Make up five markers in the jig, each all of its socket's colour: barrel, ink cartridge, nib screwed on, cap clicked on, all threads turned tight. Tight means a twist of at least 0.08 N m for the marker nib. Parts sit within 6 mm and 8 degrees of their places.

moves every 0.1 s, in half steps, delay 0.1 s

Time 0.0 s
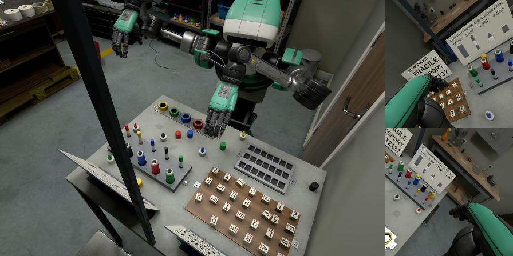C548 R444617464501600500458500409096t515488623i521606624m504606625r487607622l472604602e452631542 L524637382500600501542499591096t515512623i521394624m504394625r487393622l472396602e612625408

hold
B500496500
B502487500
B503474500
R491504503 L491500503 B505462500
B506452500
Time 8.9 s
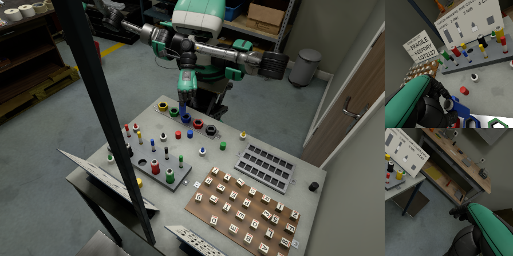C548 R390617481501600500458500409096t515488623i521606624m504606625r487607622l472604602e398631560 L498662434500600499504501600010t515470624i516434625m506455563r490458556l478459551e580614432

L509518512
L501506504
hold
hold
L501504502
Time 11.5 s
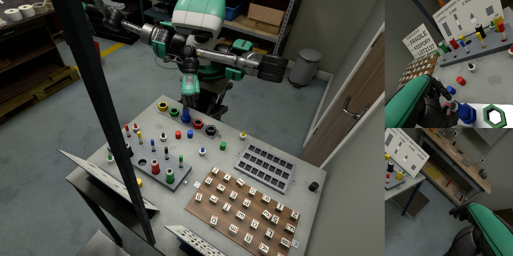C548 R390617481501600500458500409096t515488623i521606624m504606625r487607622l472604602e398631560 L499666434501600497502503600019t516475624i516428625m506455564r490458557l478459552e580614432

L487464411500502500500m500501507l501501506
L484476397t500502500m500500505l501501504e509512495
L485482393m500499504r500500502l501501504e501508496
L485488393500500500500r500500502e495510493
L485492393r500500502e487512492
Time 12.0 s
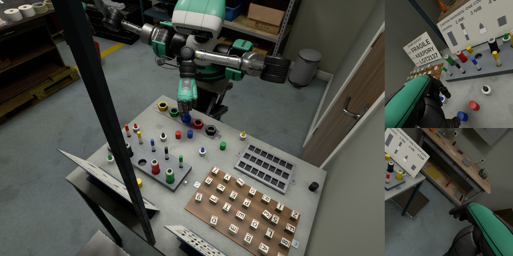C548 R390617481501600500458500409096t515488623i521606624m504606625r487607622l472604602e398630560 L495658410501600498503501600026t515481624i515425625m506456573r490460563l479461559e581617430

L482498392r500500502e484514491
L482500392r500500502e475514490
L482502392499502503500e471514489
L485508393e466516489
L485512393e458516490
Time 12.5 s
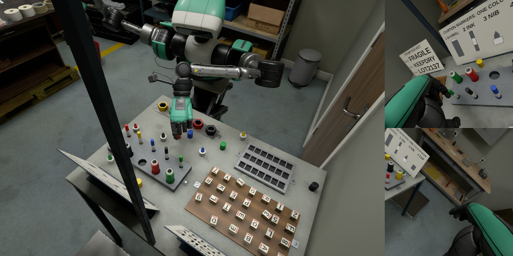C548 R390617481501600500458500409096t515488623i521606624m504606625r487607622l472604602e398631560 L491658381501600500504500600026t516482624i516424625m506456574r490460566l479461560e573621428

L484518395e447518489
L483526400e443524489
L483532412498502501500e446528492
L489532440e462522495
Re499500498 L495532468498500501500
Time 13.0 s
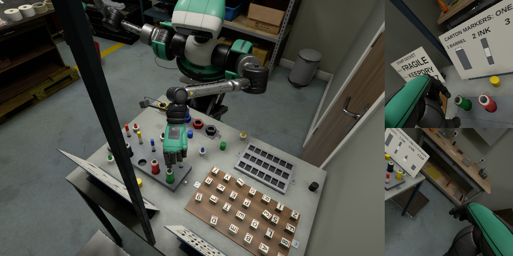C548 R390617481501600500458500409096t515488623i521606624m504606625r487607622l472604602e398630560 L487664356501600500504500600026t516482624i516424625m506456574r490460566l479461560e560626426

L498518488
L499512496
L497498499
hold
hold
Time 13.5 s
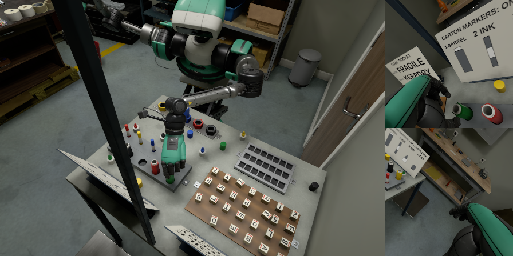C548 R390617481501600500458500409096t515488623i521606624m504606625r487607622l472604602e398631560 L487667353500600499504501600026t516482624i515424625m506456574r490460566l479461560e559628425

hold
L499510503t499496500i499505500
L499520503502500499500
L499526503t500496500i500505500
L499526503t500496500i500505500
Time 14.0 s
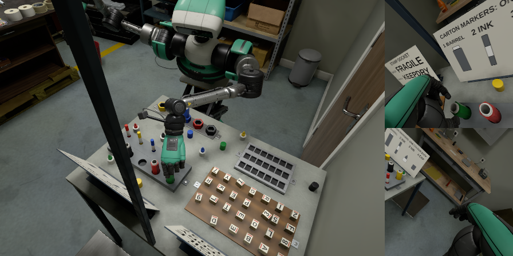C548 R390617481501600500458500409096t515488623i521606624m504606625r487607622l472604602e398631560 L487670354501600500504500600021t515478624i515428625m506456574r490460566l479461560e559629425

L501522502i500505500
L500514500501500502500t500497500i500505500
L500506500t500497500i500506500
Lt500496500i500506500
Lt500496500i500501500
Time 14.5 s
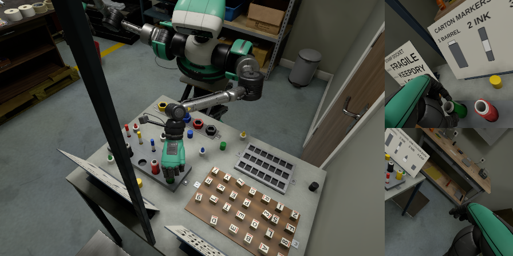C548 R390617481501600500458500409096t515488623i521606624m504606625r487607622l472604602e398631560 L486674354500600500504500600014t515474624i515435626m506456574r490460566l479461560e560631424

L503498501t500497499i501505498
L503488501t501492498i502510497m500500498r500499498l500499498
L500474500t501488497i502514496m500500497r500500497l501500497
L498450501m500500497r500500497l501500497e490476508
L499430504t501487497m500500497r500500497l501499497e489466510
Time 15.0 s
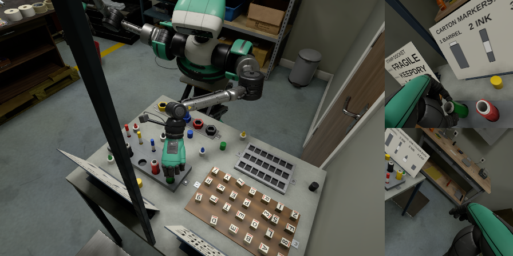C548 R390617481501600500458500409096t515488623i521606624m504606625r487607622l472604602e398631560 L487671354500600501504499600012t515474624i515438625m506456572r490460563l479461557e559629425

L500412519m500500497r500500497l501500498
L500408534m500500497r500500497l500500498
L499412558m500500497r500499497l500500498
L499432579
L500454596m500500497r500499497l500499498e536466512
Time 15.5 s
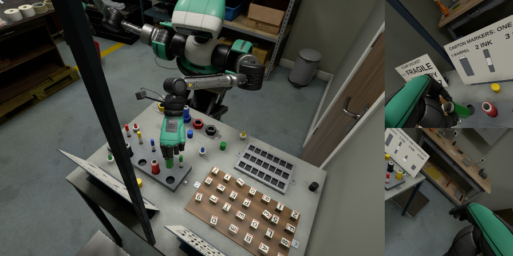C548 R390617481501600500458500409096t515488623i521606624m504606625r487607622l472604602e398631560 L486649363500600500504500600012t515473624i515437625m507456567r490459559l479460554e562619428

L499472603e536470512
L498488607m500500497r500499498l500499498e531478510
L499502609e526486508
L499510609e522488507
L499514609m500499499r499499499l500499500e515488507
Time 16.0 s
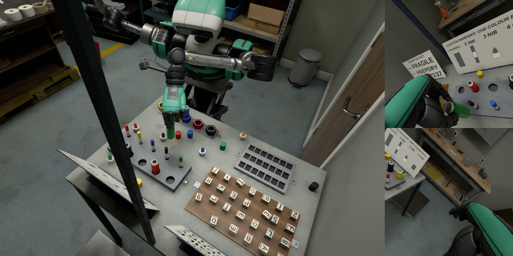C548 R390617481501600500458500409096t515488623i521606624m504606625r487607622l472604602e398631560 L486644390500600500504500600012t515473624i515437625m507456563r490458556l478459551e570613431

L498520607
L498526607
L497532605
L497536605e489492504
L497538603e481488507
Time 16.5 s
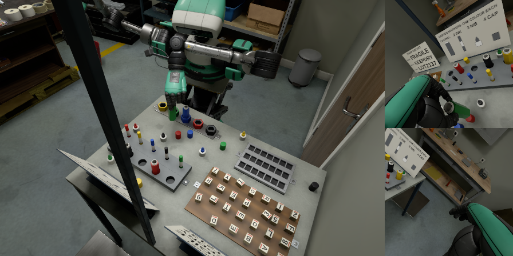C548 R390617481501600500458500409096t515488623i521606624m504606625r487607622l472604602e398631560 L485650418500600499504501600012t515473624i515437625m507455563r489457556l478458551e571611432

L499540603e477488506
L498544596500500500500e471480513
L498546584e470474517
L498542560e475482513
L500532536
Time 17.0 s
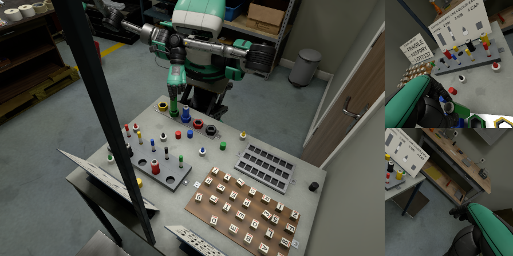C548 R390617481501600500458500409096t515488623i521606624m504606625r487607622l472604602e398631560 L485661443500600499504501600012t515473624i515437625m507455563r489457556l478458551e564606435

L501516515502500499500
L499504504
hold
hold
L501504497504498499500
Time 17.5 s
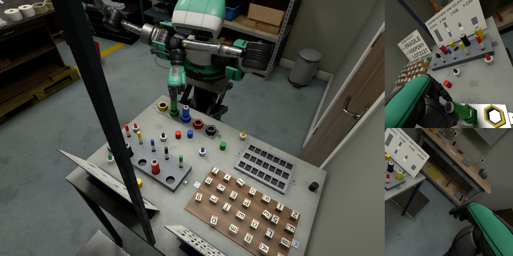C548 R390617481501600500458500409096t515488623i521606624m504606625r487607622l472604602e398631560 L485665446500600499504501600012t515473624i515437625m507455563r489457556l478458551e562607435

L501508496506498498500
L500510494504498499500
L499512496504498499500
L499516498
L500518500
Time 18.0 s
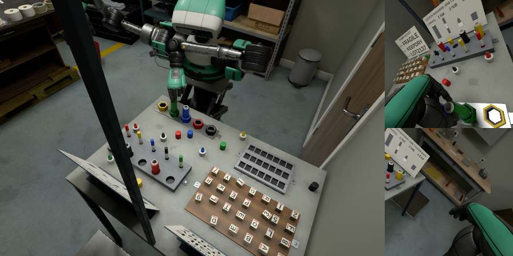C548 R390617481501600500458500409096t515488623i521606624m504606625r487607622l472604602e398631560 L484668445502600503502497600012t515473624i515437625m507455563r489457556l478458551e562608434

L500524500
L500526500
L501522502t502486497
L501514502
hold
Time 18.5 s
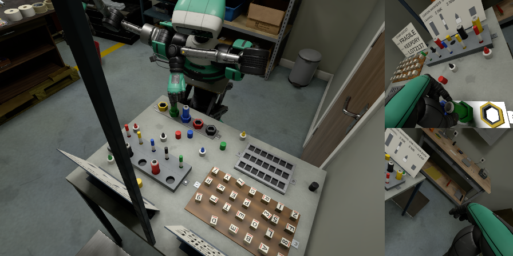C548 R390617481501600500458500409096t515488623i521606624m504606625r487607622l472604602e398631560 L484673445502600503502497600012t515473624i515437625m507455563r489457556l478458551e561610433

hold
Lt501490498i501509498
L500498500t500497499i500503499
L500494500t500501500i500499500
L502490499t500501500
L502476499t500502500i500499500
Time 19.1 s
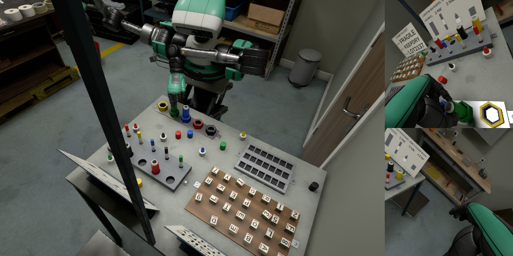C548 R390617481501600500458500409096t515488623i521606624m504606625r487607622l472604602e398631560 L485672445502600503502497600015t515475625i515435626m507455563r489457556l478458551e561610433

L499466498t500502500i500498500
L497462486t500505500i500493500m500500502r500501501l500501501
L495464468498500501500t500508500i500490500m500499504r501503503l500500503e515490505
L491468439t500506500m500502507r500502506l500501504e520496501
L489474417t500503500m499502508l501502506e518506496
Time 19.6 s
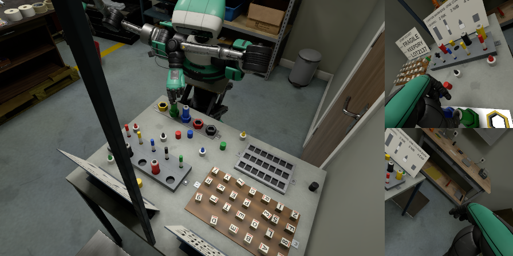C548 R390617481501600500458500409096t515488623i521606624m504606625r487607622l472604602e398631560 L483664438501600503502497600027t515482625i515426626m507455567r490460559l478459554e564608434

L488480400m499502506r500500503e514514491
L485484395498502501500m500500504r500500502l501500502e509514490
L484488395r500500502l501500502
L484490395r500500502
L485494395r500500502
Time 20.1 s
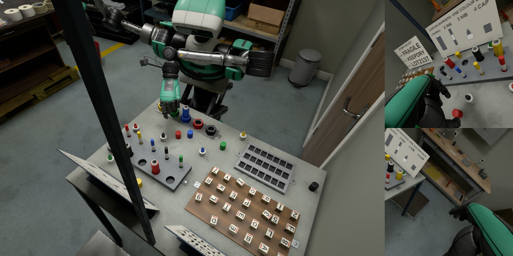C548 R390617481501600500458500409096t515488623i521606624m504606625r487607622l472604602e398631560 L479660411502600503503497600027t515483625i515424626m506456574r490460564l479460559e565613431

L485496393r500500502e485516493
L483500393496500501500e477512495
L484502395
L484504395
L484512397
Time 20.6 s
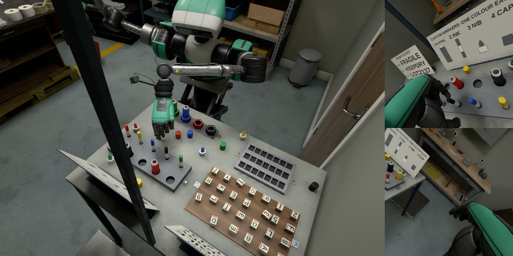C548 R390617481501600500458500409096t515488623i521606624m504606625r487607622l472604602e398631560 L475660382501600502503498600027t515483625i515424626m507456574r490460566l479460559e558618429

L484520402
L483526412497502503500e457526498
L489530440
L493528469
L496520489
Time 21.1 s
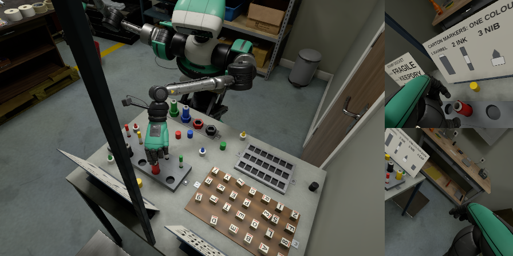C548 R390617481501600500458500409096t515488623i521606624m504606625r487607622l472604602e398631560 L473667363501600501504499600027t515483625i515424626m507456574r490460566l479460559e549624428

hold
hold
hold
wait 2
L501508502t500495500i500506500
L501518502
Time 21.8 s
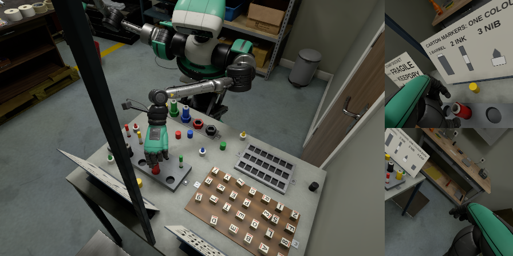C548 R390617481501600500458500409096t515488623i521606624m504606625r487607622l472604602e398631560 L472668363500600500504500600027t515482625i515425626m507456574r490460566l479460559e549625428

L500526500t500495500i500506500
L500526500t500495500i500506500
L500522500t500495500i500506500
L500516500t500495500i500506500
Lt500495500i501507500
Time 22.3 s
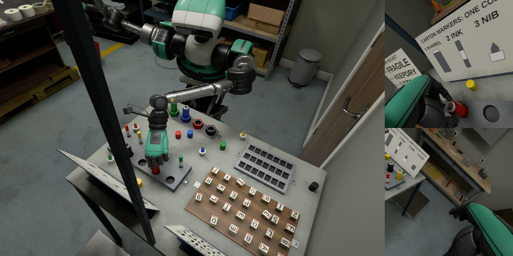C548 R390617481501600500458500409096t515488623i521606624m504606625r487607622l472604602e398631560 L472674363500600501504499600014t515474625i515435626m507456574r490460566l479460559e550628427

Lt500498499i500504499
Lt500493498i501508497m500500499r500500499l500500499
Lt501488497i502512496m500500497r500500497l500500497
L501488502t501486496i502513496
L501472502t501486496m500500497r500500497l501500497
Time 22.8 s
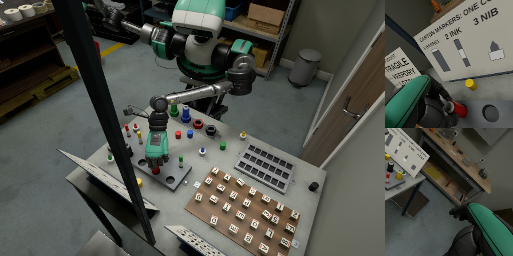C548 R390617481501600500458500409096t515488623i521606624m504606625r487607622l472604602e398631560 L472674363500600501504499600012t515473624i516437625m507456572r490460564l479460558e550627427

L501450502m500500497r500500497
L501434504t501487497m500500497l501499498
L508416510i502513496m500500497r500500497l500500498e497460516
L514406522e510456516
L528412543m500500497r500499497l500500498e533458509
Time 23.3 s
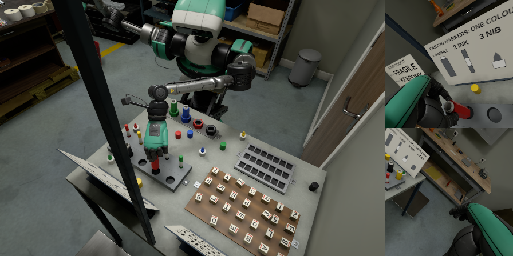C548 R390617481501600500458500409096t515488623i521606624m504606625r487607622l472604602e398631560 L473658364500600500504500600011t515473624i515437625m507456568r490460560l479460554e550620430

L541428560e558462507
L550452573499500498500m500500497l500499498e575466507
L556472584e581472507
L558492590m500499498r500499499l500499499e583484506
L558504590e581494507
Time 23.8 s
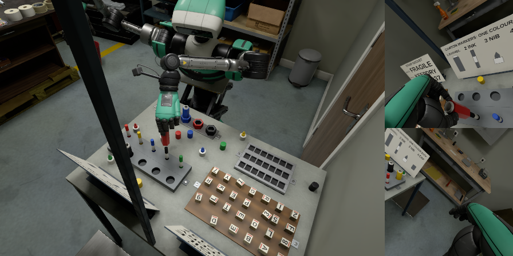C548 R390617481501600500458500409096t515488623i521606624m504606625r487607622l472604602e398631560 L485644382500600499504501600011t515473624i515437625m507456564r490459557l478459552e569612432

L558516590e575498509
L557524588502500499500r499498499e572502510
L557530588e565508510
L556536586e559512511
L553542583e555514510
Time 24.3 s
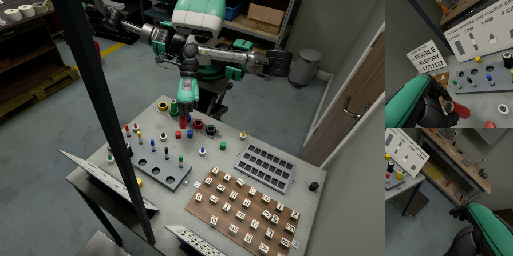C548 R390617481501600500458500409096t515488623i521606624m504606625r487607622l472604602e398631560 L500649405500600499504501600012t515473624i515437625m507455563r490457556l478459551e587613434

L551546582e553514511
L549550576e544516510
L543552567e535516509
L530544547
L518534527
